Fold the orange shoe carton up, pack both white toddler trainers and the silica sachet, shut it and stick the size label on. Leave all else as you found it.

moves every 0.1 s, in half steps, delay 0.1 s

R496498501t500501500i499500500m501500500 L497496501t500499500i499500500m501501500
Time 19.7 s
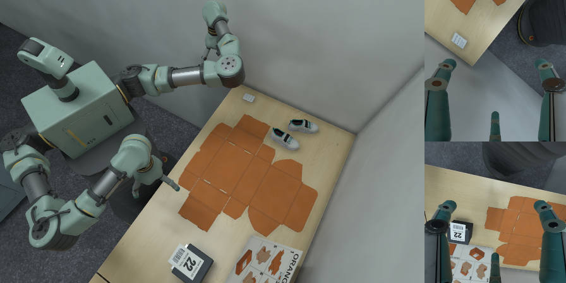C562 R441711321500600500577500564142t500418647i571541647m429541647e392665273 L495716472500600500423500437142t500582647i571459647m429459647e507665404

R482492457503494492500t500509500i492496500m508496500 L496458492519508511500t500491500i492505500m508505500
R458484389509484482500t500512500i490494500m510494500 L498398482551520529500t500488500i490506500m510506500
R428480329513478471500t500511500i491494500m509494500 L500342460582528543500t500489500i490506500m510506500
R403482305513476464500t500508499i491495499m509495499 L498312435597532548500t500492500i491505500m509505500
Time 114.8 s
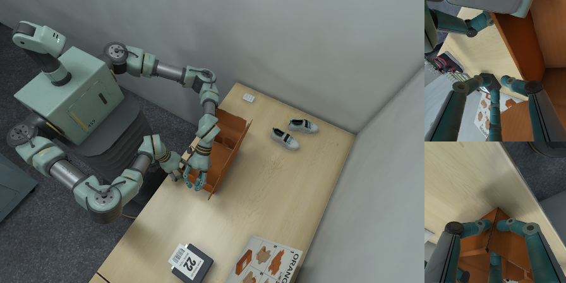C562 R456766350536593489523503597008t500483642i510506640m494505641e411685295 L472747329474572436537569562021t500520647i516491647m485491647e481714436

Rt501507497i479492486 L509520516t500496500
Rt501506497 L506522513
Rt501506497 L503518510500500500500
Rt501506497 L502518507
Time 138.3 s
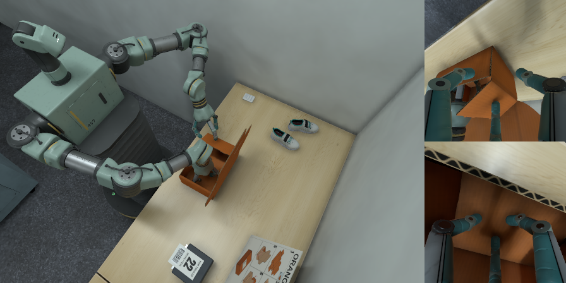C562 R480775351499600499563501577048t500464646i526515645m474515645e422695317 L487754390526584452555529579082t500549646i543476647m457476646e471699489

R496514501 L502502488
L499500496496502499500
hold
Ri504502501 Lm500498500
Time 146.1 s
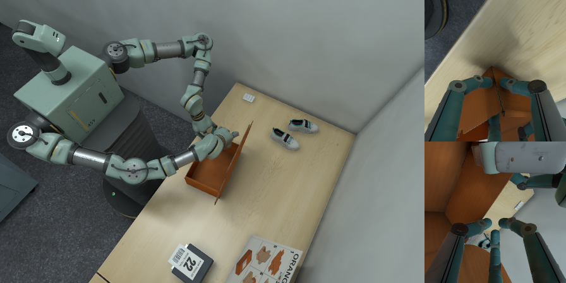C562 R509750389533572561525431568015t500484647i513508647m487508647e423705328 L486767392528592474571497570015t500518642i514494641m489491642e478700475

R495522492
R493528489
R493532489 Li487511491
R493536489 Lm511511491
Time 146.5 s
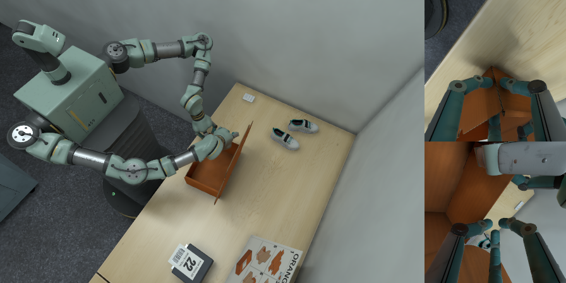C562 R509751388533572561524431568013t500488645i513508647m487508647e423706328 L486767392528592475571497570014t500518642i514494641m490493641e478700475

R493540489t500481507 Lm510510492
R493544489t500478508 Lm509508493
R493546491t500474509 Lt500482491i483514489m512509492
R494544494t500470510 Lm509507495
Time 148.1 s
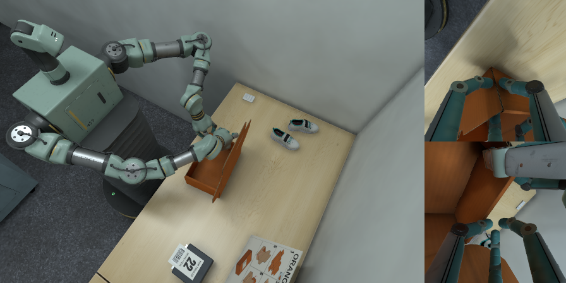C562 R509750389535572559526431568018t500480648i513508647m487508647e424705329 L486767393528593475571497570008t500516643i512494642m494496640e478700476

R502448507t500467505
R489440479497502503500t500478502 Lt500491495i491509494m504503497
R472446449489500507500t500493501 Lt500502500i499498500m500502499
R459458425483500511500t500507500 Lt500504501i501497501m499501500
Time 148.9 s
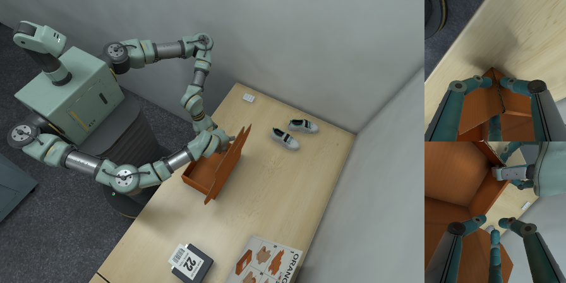C562 R503739375529582549534443575020t500477649i513508647m487508647e422694317 L486767392529592475571497570015t500520644i515492643m491494641e478700476

R433478433476508519500 Lt500506502i507495503m485492504
R427480437475510521500 Lt500504502i506496503m491495504
R424480440475512521500 Lt500503501m496498502
R423482442475512523500
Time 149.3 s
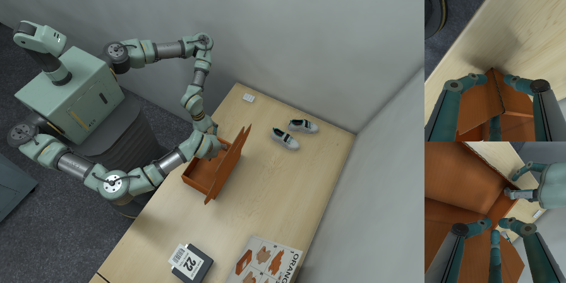C562 R492737364522591535543459580015t500484647i513508647m487508647e419684307 L486767392529592475571497570037t500527646i523487646m476486646e478700476

R423482442475512523500 Li501499500
R423482442475512523500 Li501499500m499500500
R424482440475512523500
R437484451481510518500 L496470501t500509500i508495500m492496500
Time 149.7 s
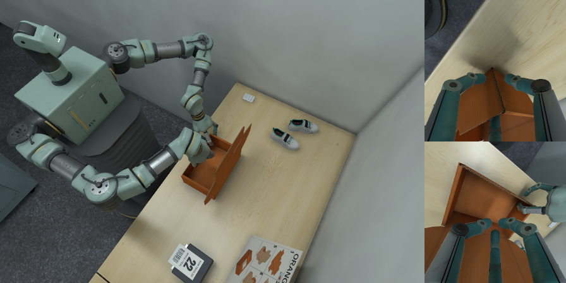C562 R478734352511598518554479582015t500484647i513508647m487508647e414672300 L486767392529592475571497570041t500528646i524486646m475486646e478700476

R460488469487506512500 L495422502m492495500
R480494486 L492376505i507496500m493496500
L491352507
R487498495 L497372514499484504500t500507500i506496500m494496500
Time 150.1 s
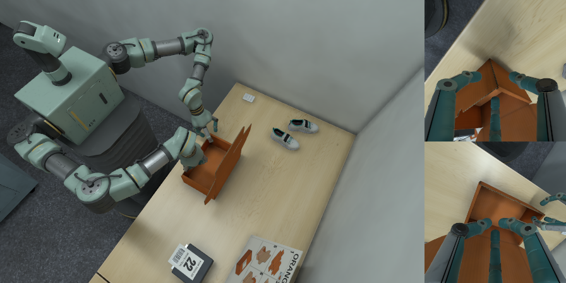C562 R473733348506599512557486581015t500484647i513508647m487508647e413668299 L486751393529592474571497570058t500537646i532482646m468481646e478691477

R474496489500498500500 L510418525495454509500t500509500i508495500m492495500
R469496485498496499500 L518462528495442509500i507496500m493496500
L514488520495456507500
R487498495
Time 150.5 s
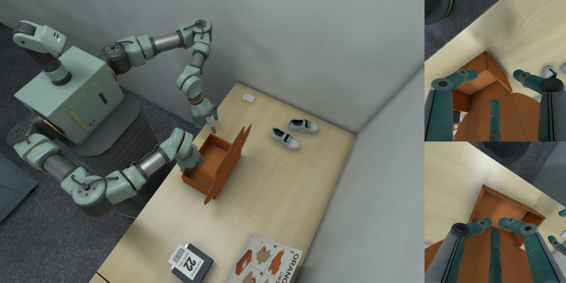C562 R470733346506599512556487582015t500484647i513508647m487508647e411668296 L488741397531593479553502585074t500545646i539477647m461477646e478685479

hold
hold
hold
hold
hold
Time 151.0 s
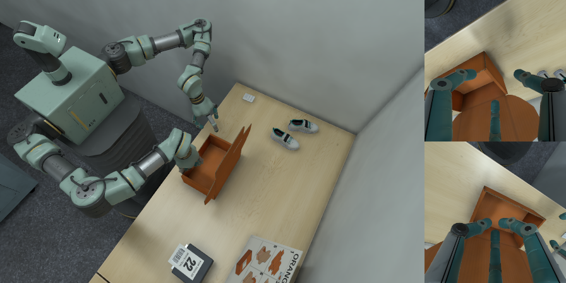C562 R469733346506599512555487582015t500484647i513508647m487508647e410668296 L488741398531593480549503587075t500546646i539477646m460477646e478684479

R497498497 L494498498
hold
R499496497
hold
hold
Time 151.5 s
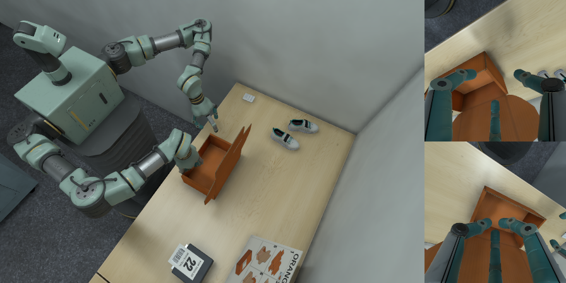C562 R469732346506599512555487582015t500484647i513508647m487508647e410668295 L488741397531593480549503587075t500546646i539477646m460477646e478684479

hold
R480498491499500502500 L508496514496470505500
R466496483497498501500 L522496527493438508500
R454496475497496501500 L532496539489414513500
R450494473497496501500 L536496543487406512500
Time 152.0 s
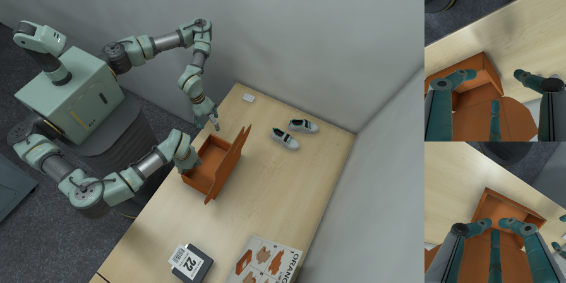C562 R467732345505599511555488582015t500484647i513508647m487508647e409667294 L490741399531593482536505593075t500546646i539477646m460477646e478684479

R450496473497496501500 L536496543486404514500
R451496476497496501500 L537496543489404513500
R451496476497496501500 L539494544488404515500
R451496476497496501500 L539496544488404515500
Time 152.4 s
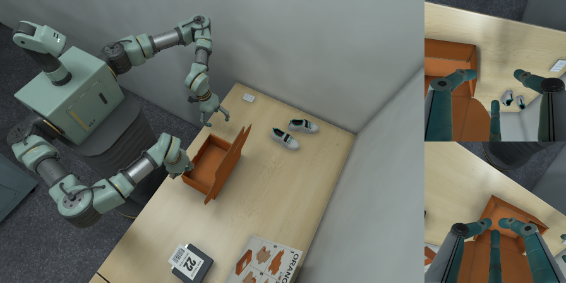C562 R459732340505599510553489584015t500484647i513508647m487508647e404666288 L496741407531595493482513597075t500546646i539477646m460477646e477681481

R450496473497496501500 L537496543486404514500
R450496473496496501500 L537496543487404512500
R450496473495496502500 L537494543489404513500
R452494474497496503500 L539494544489404513500
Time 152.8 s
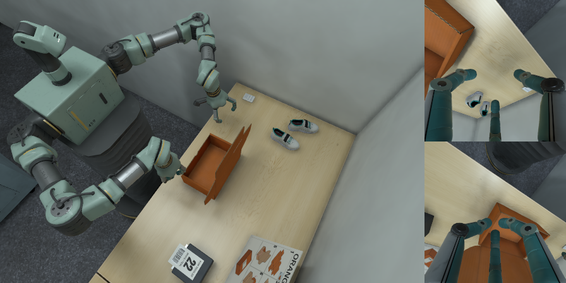C562 R451732336504600508551491585015t500484647i513508647m487508647e398665283 L503741414524597501432516571075t500546646i539477646m460477646e476679483

R452496474497496503500 L539496544488404515500
R452496474497494501500 L539496544486404514500
R450496473 L539496544487404512500
R449496475497496501500 L539494544487406512500
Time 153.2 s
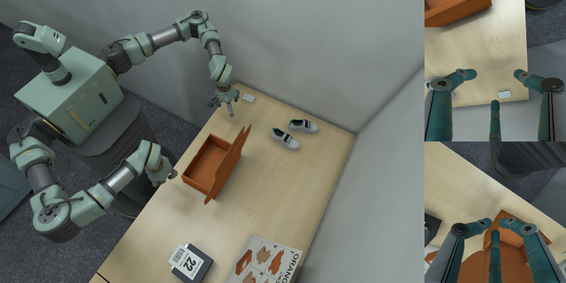C562 R444732332503600506549494587015t500484647i513508647m487508647e393663279 L510741422513599505403512523075t500546646i539477646m460477646e475678485

R449496475497496501500 L539496546489406513500
R451496476495496502500 L540498549489410513500
R452496474495496502500 L549504563492428510500
R452496474497496503500 L562510580494454506500
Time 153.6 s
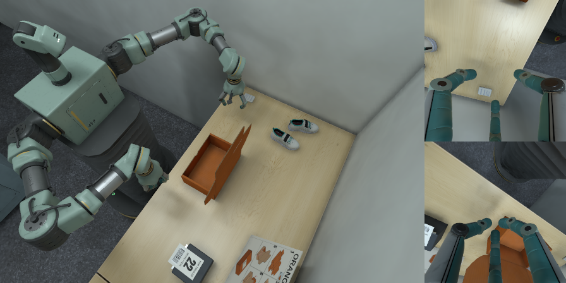C562 R435731327502600504547496588015t500484647i513508647m487508647e385662274 L517741431502600501407502462075t500546646i539477646m460477646e474677487

R450496473497496501500 L573516597497476503500
R451496476497496501500 L579522605
R452496474497496501500 L572538601
R452496474497496501500 L561560588
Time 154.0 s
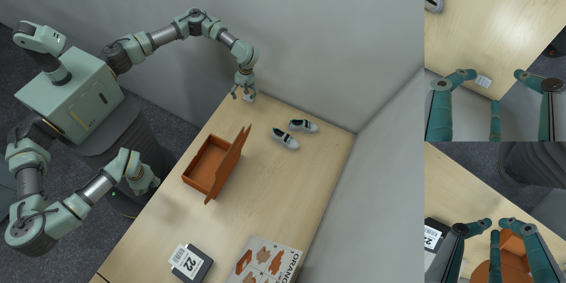C562 R427731323501600502545498589015t500484647i513508647m487508647e378661270 L530744446499600499414499448075t500546646i539477646m460477646e473680488

R450496473497494501500 L543592569e511536481
R453496477497496501500 L528608551
R466496483497496501500 L512584530
R480496491 L503544514
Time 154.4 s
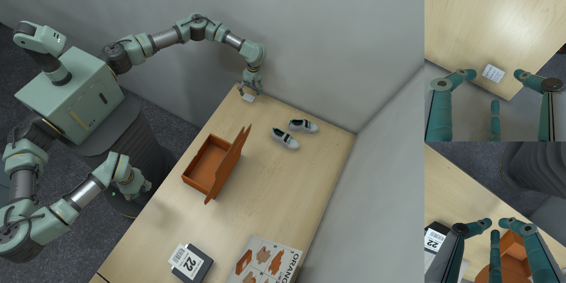C562 R420731319501600501542499591015t500484647i513508647m487508647e371661267 L538760458499600499414499448075t500546646i539477646m460477646e475686486

L499512504
hold
hold
hold
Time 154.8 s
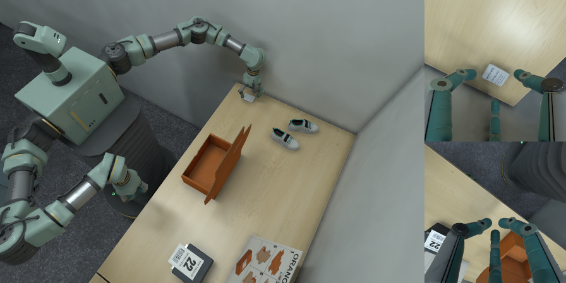C562 R418730318500600500542500591015t500484647i513508647m487508647e371661267 L538763459500600500414500449075t500546646i539477646m460477646e475687486

L501528503
L504556506t500499500i499501500m501501500
L504570506m501500500
L502562501
L498538499
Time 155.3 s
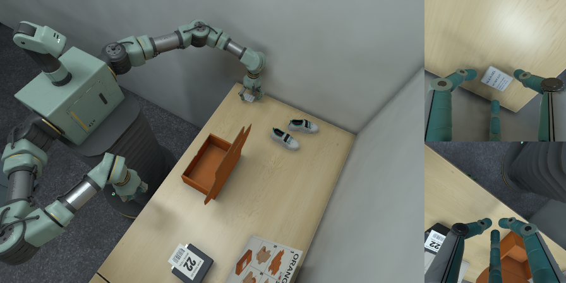C562 R418730318500600500542500591015t500484647i513508647m487508647e371661267 L539772460499600500414499448074t500545646i539478646m461477646e476692483

hold
Li501499500
Lt500496500i496502500m503502500
Lt500495500m504503500
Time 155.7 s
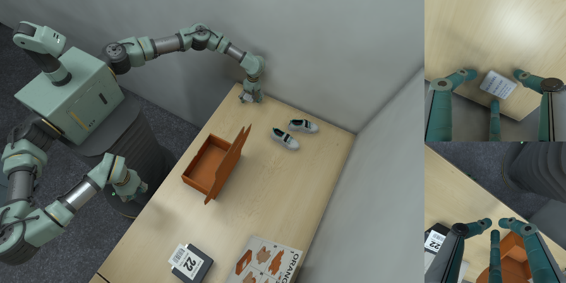C562 R418730318500600500542500591015t500484647i513508647m487508647e371661267 L539775460500600500414500448074t500545646i539478646m461477646e476693482

L498502499
Lt500496500
Lt500496500i496502500
Lt500496500i496502500
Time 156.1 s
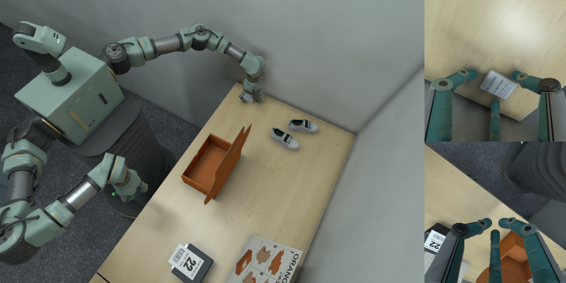C562 R418730318500600500542500591015t500484647i513508647m487508647e371661267 L540775460500600500414500449069t500540646i538479646m461478646e476693482

Lt500496500i496502500m500500501
Lt500496500i496502500
Lt500496500i496502500
Lt500496500i496502500
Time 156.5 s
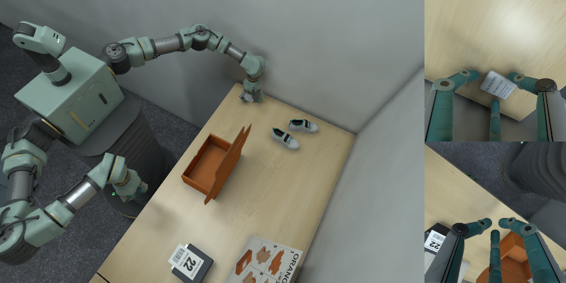C562 R418730318500600500542500591015t500484647i513508647m487508647e371661267 L540775460500600500414500449063t500534646i535480646m461478646e476693482

Lt500496500i496502500
Lt500496500i496502500
Lt500496500i496502500
Lt500496500i496502500
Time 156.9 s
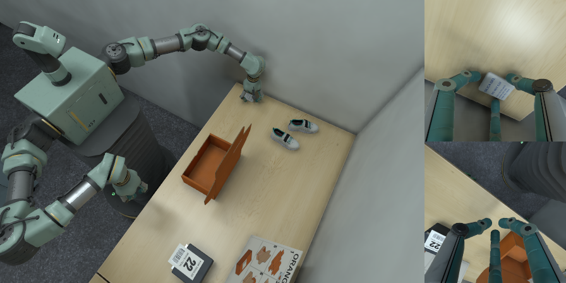C562 R418730318500600500542500591015t500484647i513508647m487508647e371661267 L540775460500600500414500448058t500529646i532481646m461478646e476693482

Lt500496500i496502500
Lt500496500i496502500
Lt500496500i496502500
Lt500496500i496502500
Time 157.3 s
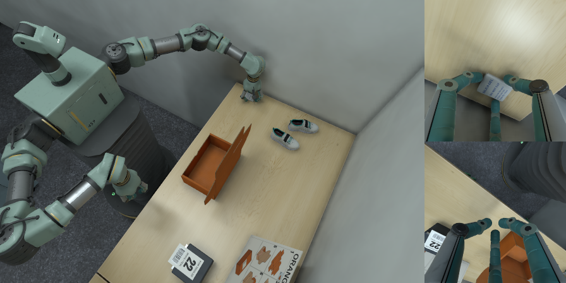C562 R418730318500600500542500591015t500484647i513508647m487508647e371661267 L540775460500600500414500449053t500525646i529483646m461478646e476693482

Lt500496500i496502500
Lt500501500
Lt500497499i496503499m506503499
Lt500493497i491506497m512506498
Lt500489496i486508495m516509497
hold
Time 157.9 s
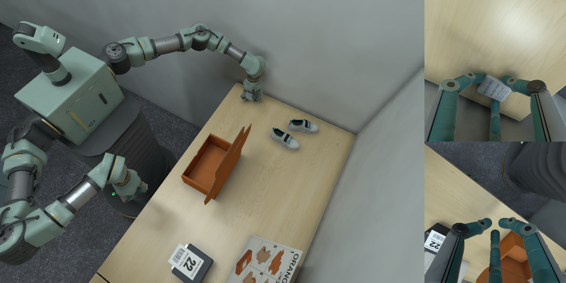C562 R418730318500600500542500591015t500484647i513508647m487508647e371661267 L540775460500600500414500448046t500521646i525486646m462478646e476693482

Lt500490496m515509497
hold
Li492505497m514509497
hold
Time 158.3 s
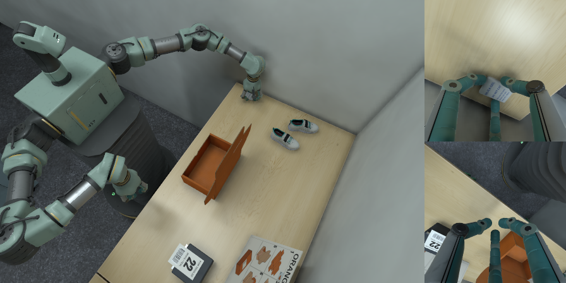C562 R418730318500600500542500591015t500484647i513508647m487508647e371661267 L540776460500600501414500448043t500519645i522486645m463479646e476693482

hold
L495446496
L494392494
L491354488498506499500
L481358470498516499500
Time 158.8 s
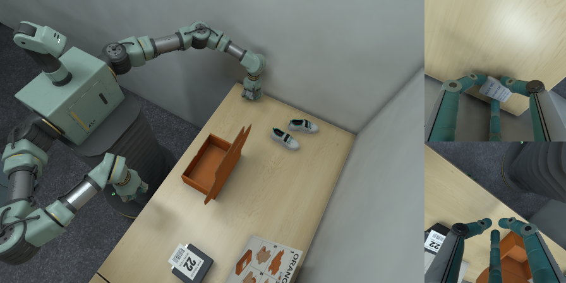C562 R418730318500600500542500591015t500484647i513508647m487508647e371661267 L540769460500600500414500449042t500519645i523487645m464479646e476690484

L460400430500538500500
L442442391502560501500m512509497e509474488
L427474361502574501500e516486474
L423486350502580501500e520488456
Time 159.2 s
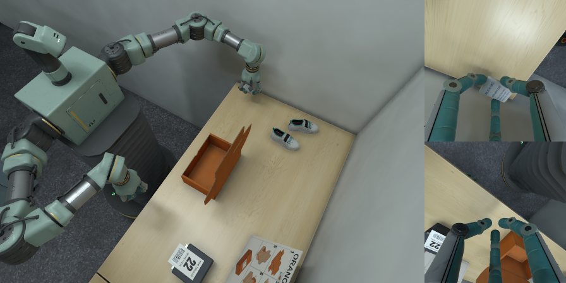C562 R418730318500600500542500591015t500484647i513508647m487508647e371661267 L533750447500600500405500470042t500519645i523487645m464480646e475682486

L419490347502580501500
L421488350503580499500
L423488355506578500500
L425488360508576501500
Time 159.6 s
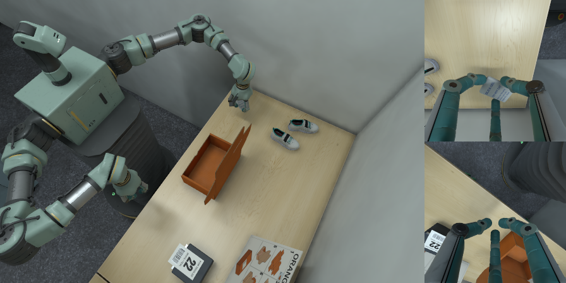C562 R418730318500600500542500591015t500484647i513508647m487508647e371661267 L520749422501600501401501516042t500519645i523486645m464480646e479681477

L427490363513572500500
L428490365513570500500
L430490366513570498500
L431490368513570498500
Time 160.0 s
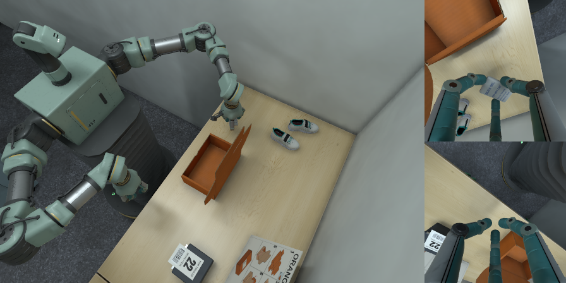C562 R418730318500600500542500591015t500484647i513508647m487508647e371661267 L510748402502600507414499551042t500519645i523486645m464480646e484680464

L431490368513570498500
L433490375513566500500
L451492412509546499500
L472494454504524499500
